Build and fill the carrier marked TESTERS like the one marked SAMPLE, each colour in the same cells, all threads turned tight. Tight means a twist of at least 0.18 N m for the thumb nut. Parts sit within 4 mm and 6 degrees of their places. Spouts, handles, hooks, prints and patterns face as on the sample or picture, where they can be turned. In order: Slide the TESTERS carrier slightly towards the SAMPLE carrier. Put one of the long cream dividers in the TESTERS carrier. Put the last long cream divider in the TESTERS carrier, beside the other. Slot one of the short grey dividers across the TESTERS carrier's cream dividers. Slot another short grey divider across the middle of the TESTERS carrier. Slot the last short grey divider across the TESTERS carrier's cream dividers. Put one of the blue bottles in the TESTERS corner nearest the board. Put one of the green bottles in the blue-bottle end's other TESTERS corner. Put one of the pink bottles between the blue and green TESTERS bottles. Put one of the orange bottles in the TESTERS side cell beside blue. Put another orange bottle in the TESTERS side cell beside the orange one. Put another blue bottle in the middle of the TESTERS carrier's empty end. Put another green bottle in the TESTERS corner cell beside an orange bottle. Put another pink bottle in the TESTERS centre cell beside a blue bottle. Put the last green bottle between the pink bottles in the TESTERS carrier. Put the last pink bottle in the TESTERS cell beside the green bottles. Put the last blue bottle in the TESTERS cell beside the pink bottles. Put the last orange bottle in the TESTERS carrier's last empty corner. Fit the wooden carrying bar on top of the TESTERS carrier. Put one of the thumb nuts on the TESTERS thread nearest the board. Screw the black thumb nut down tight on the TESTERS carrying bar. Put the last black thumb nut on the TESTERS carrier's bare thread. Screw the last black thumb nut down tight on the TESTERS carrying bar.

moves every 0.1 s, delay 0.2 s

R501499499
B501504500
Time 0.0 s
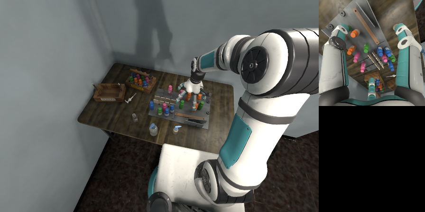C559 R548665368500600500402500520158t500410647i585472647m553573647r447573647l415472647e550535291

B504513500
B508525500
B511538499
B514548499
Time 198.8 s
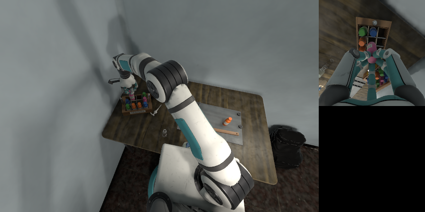C559 R450677389500600500563500578018t500483646i517494646m511514646r490514646l484495646e506571314

R500510499500501500500
R500523499
R500534499
R500539499
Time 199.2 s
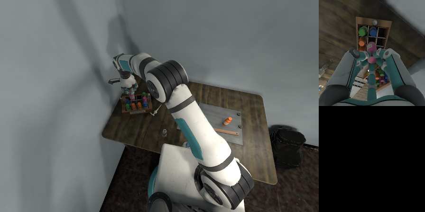C559 R450681389500600500564500577018t500483646i517494646m511513646r491514646l484495646e505573315

R501538499t500512493i485506492m489485490l517506490
R501533499
R501525499
R501517498
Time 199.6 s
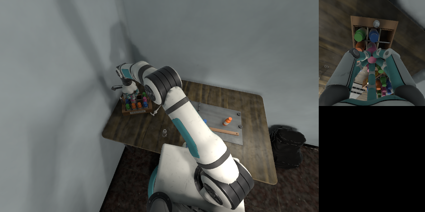C559 R450697389500600500564500577018t500483646i517494646m511514646r491514646l485495646e503582318

R501507499
R501501499
hold
hold
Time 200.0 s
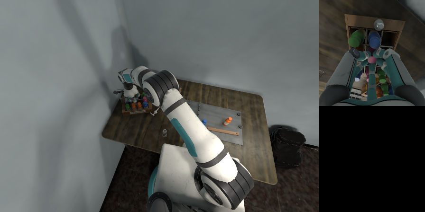C559 R450703389500600500564500577018t500483646i517495646m511514646r491514646l485495646e502585319

Rt500506497i492503496m494492496r505493496l509503496
Rt500499500i499500500m500499500r500499500l501500500
Ri501500500m500501500r500501500l499500500
hold
Rt500500499i501500499m500501499r500501499l500500499
Rt500499499m501501499l499500499
Rt500497500i502499500m502502500r499502500l498499500
Ri502499500m502502500r499502500l498499500
R501492498t500499500m501501500r499501500
R501479498
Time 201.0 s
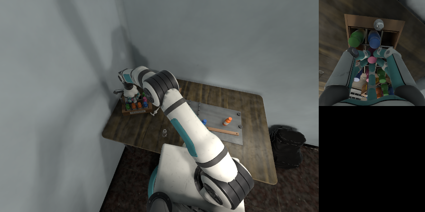C559 R450704389500600500564500577025t500480646i519494646m513517646r489516646l482494646e502585319

R509469495500499500500l498500500
R524467488500496500500t500499500m500501500l498499500
R538474482500492500500t500499501r499501501
R546485478500489500500
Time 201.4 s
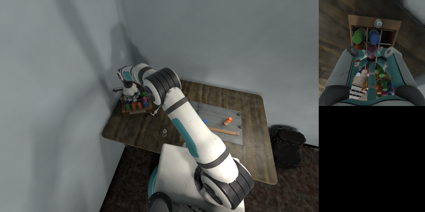C559 R453695387500600500563500578026t500479646i521493646m513517646r488517646l480494646e506575316

R550495476499488500500
R550499476499488500500
R550499476500487499500
R550498476500487499500
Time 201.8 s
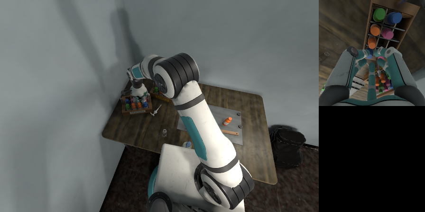C559 R469690380499600500551500586028t500478647i521493646m513518646r488518647l479493646e513563313

R550498475500487499500
R550499476500487500500
R550499476499487500500
R550499476499487499500
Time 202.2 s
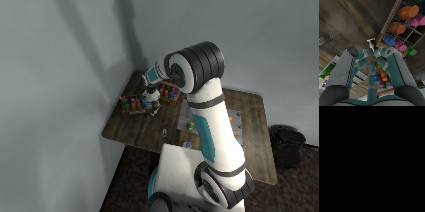C559 R490690370500600501534500594028t500478647i521493646m513518646r488518647l479493646e523552308

R550499476500487499500
R550499476500487500500
R550499476500488500500
R550499476500488499500
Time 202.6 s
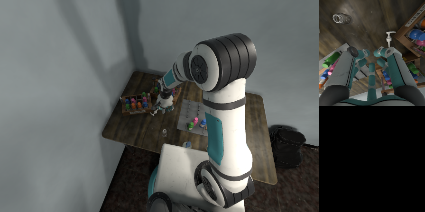C559 R514690358500600500512500599028t500478647i521493646m513518646r488518647l479493646e536543302

R549499476500487499500
R549499476500487499500
R549499477500488499500
R548501477500489499500
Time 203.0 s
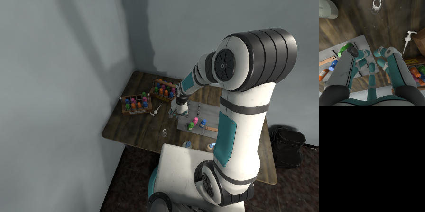C559 R535690348499600500494500600028t500478647i521493646m513518646r488518647l479493646e545538297

R541506480500491500500
R529514486500495500500
R517515492
R507508496
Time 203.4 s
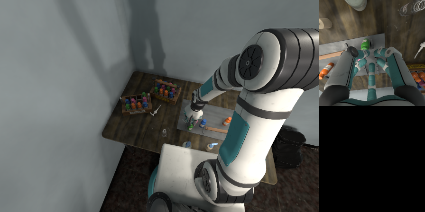C559 R552691341499600501480499598028t500478647i521493646m513518646r488518647l479493646e552537295

R502501498500500499500
hold
R500499499
hold
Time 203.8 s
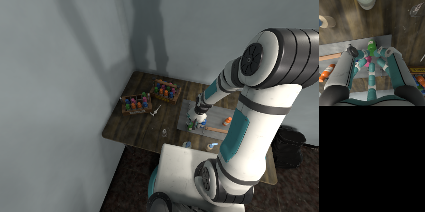C559 R556695338500600500479500598028t500478647i521493646m513518646r488518647l479493646e554539298

hold
hold
R500500499
hold
hold
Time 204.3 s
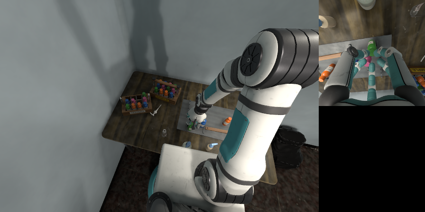C559 R556695339500600500479500598028t500478647i521493646m513518646r488518647l479493646e554539298

hold
R501508499500504500500t500499500i501500500r499501500
R501516500500508500500
R501520500500507500500
R501517499
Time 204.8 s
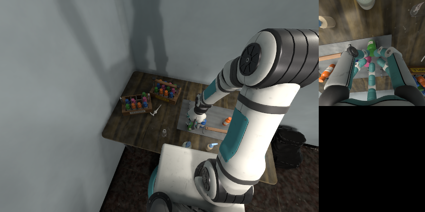C559 R556696339500600500481500598028t500478647i521493646m513518646r487518647l479493646e554540299

R501510499
hold
hold
hold
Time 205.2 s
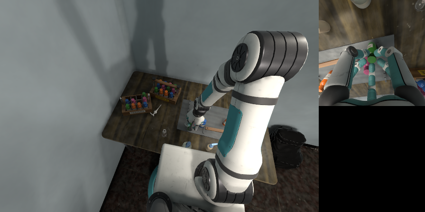C559 R556704339500600500487500599030t500477647i521493646m513518646r487519647l479493646e554544306

Rt500502500i499500500m499499500r501498500l501501500
Rt500505500i496501500m497496500r503496500l504502500
Rr503496500
Rt500505500i496502500m497496500r503496500l505501500
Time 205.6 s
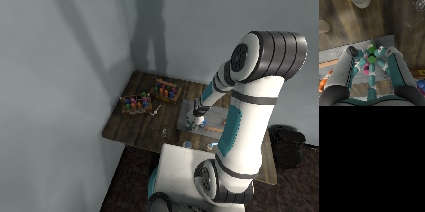C559 R556704339500600500487500599028t500478647i521493646m513518646r487518647l479493646e554544306

Ri496502500m497496500r503495500l505501500
Rt500500499i496502500m500500499r500499500l501500500
Rt500505497i494502497m496494496r504494496l506502496
Rt500510494i488504492m492488492r508489491l513504492
R501498498t500514493i483505489m488484489r512484488l518506489
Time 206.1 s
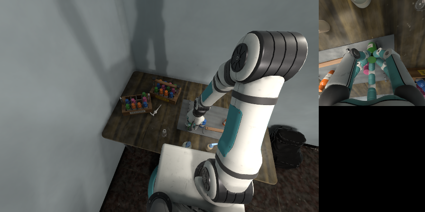C559 R556703339500600500487500599021t500481647i517494647m511515647r489515648l482494647e554544306

R501488499r511485489
R499477500m489486490
R489468504500501500500
R478465510500504501500
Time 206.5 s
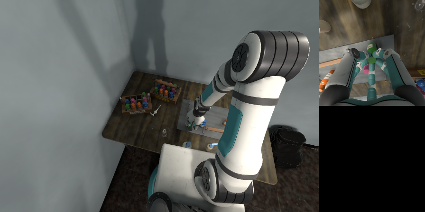C559 R556700339500600500487500599018t500483646i516494646m510514646r490514646l484495646e554541301

R467472517500507501500
R460482522500508500500
R456488524500509500500
R455490524500510501500
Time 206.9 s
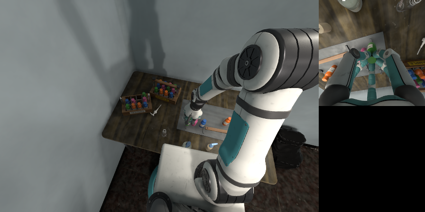C559 R545688345500600500494500600018t500483646i516494646m510514646r490514646l484495646e548537295

R455491523500510501500
R456491523500510501500
R456490523500510501500
R456490523500509500500
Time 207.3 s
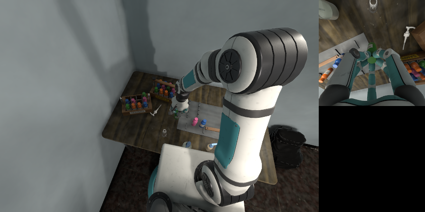C559 R526684355500600500508500600018t500483646i516494646m510514646r490514646l484495646e540539297

R455491523501509500500
R455491524501510501500
R456490524500510501500
R456490523500509501500
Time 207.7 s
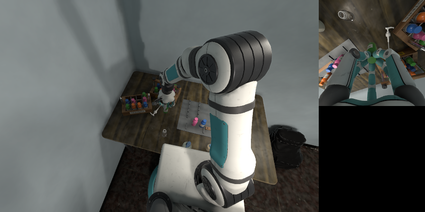C559 R509681364501600500521500598018t500483646i516494646m510514646r490514646l484495646e533543300

R455491523501509501500
R455491523501510501500
R456490523500510500500
R456490523500509500500
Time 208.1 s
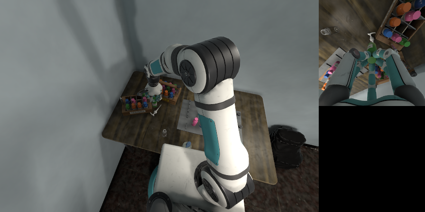C559 R487677376500600500536500593018t500483646i516494646m510514646r490514646l484495646e523551306

R457492523501508501500
R460496521501507501500
R470504515500505501500
R482512509
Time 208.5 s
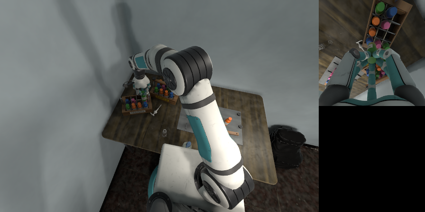C559 R468674387500600500548500588018t500483646i516494646m510514646r490514646l484495646e514561312

R493509503
R499502500501500500500
hold
R501499498i483506489r510485490l517504490
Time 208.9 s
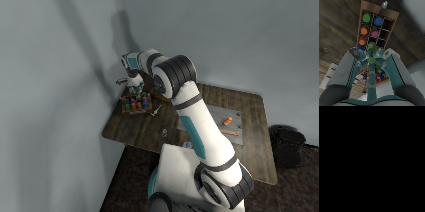C559 R461677390500600500551500586018t500483646i516494646m510514646r490514646l484495646e511567314

hold
hold
R501510500
R500523500500499500500
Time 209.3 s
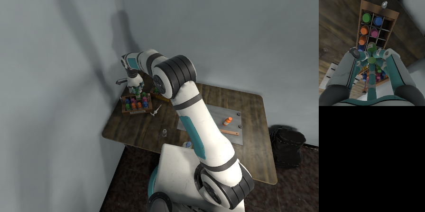C559 R461678390500600500551500586018t500483646i516495646m510514646r490514646l484495646e511567315

R500535499
R500538499
R501538499
R501533499
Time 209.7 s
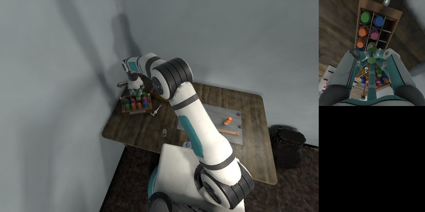C559 R461689390500600500550500586018t500483646i516495646m510514646r490514646l484495646e509574318

R501525499
R501517499
R501508498
hold
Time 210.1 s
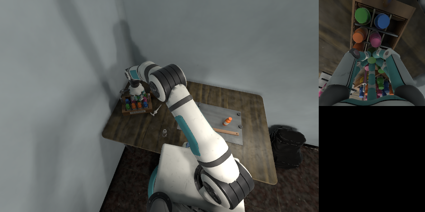C559 R461702391500600500550500586018t500483646i516495646m510514646r490514646l484495646e507581321

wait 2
Rt500506497i491503496m494493496r505493496l509502496
R501500499t500499500i499500500m500499500r500499500l501500500
Ri501500500m500501500r500501500l499500500
R501500499m500501500
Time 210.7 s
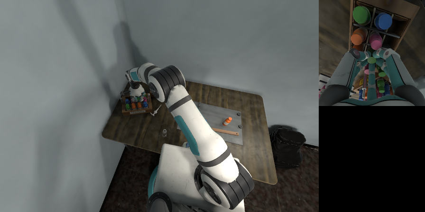C559 R461704391500600500550500586020t500482647i517494646m511514647r489514647l483495647e507581321

Rt500500499i501500499m500501499r500501499l499500499
Rt500499499m501501499r499501499
Rt500497500i502499500m502502500r498502500l498499500
Ri502499500m502502500l498499500
R501491499m501501500
R501478499i500500499
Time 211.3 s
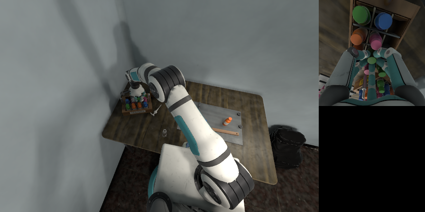C559 R461704390500600500550500586026t500479646i519494646m512517646r488517646l481494646e507582321

R507466496i499500500
R518460491500499500500i500500501
R530463487i501500501
R541475483500498500500
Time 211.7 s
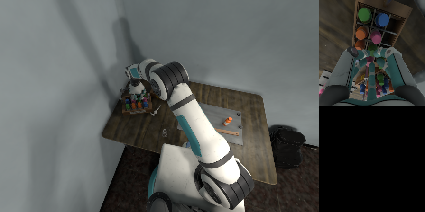C559 R464692389500600500550500587027t500479646i520494646m513517646r487517646l480494646e510572317

R548487480
R550495479499498500500
R550500478
R551502478500498500500t500499500
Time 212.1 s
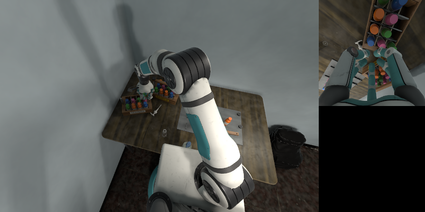C559 R483685382499600500548500588027t500479646i520494646m513517646r487517646l480494646e520557312

R551501479
R550501479500498499500
R550502479
R550502478500498499500l499500500
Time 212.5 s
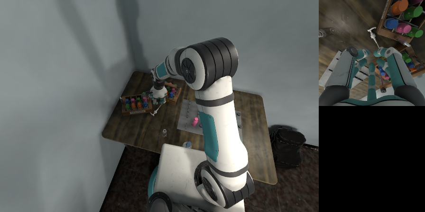C559 R504686373499600500545500589028t500478646i520494646m513517646r487517646l480494646e530549307

R550501478
R550501479500498500500
R550502479
R551502479499498500500
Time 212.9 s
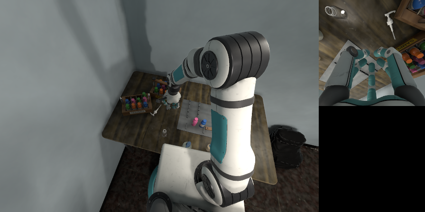C559 R525687364499600501543500590028t500478646i520494646m513517646r487517646l479494646e540543303

R550502479
R550502479500498499500
R549503478
R549504479500499499500
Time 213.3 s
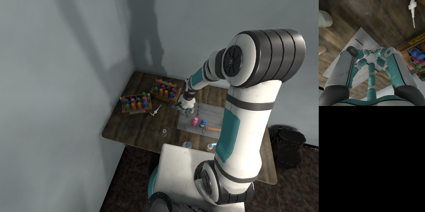C559 R546689355499600500541500591028t500478646i520494646m513517646r487517646l479494646e550540300

R541509483500499499500
R528516488
R516516492
hold
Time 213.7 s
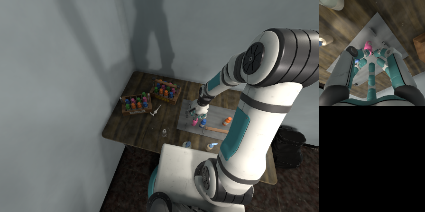C559 R563693349500600500539500592028t500478646i520494646m513517646r487517646l479494646e557541300

hold
R500499499500500500500
hold
hold
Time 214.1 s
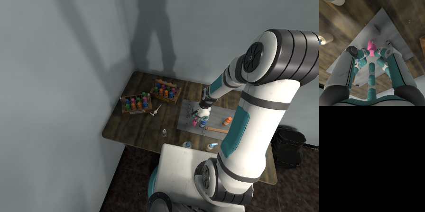C559 R565695348500600500539500592028t500478646i520494646m513517646r487517646l479494646e558542302

R501508499500503500500i501499500m501501500r499501500
R500517499500505500500
R500520500500504500500
R501517500
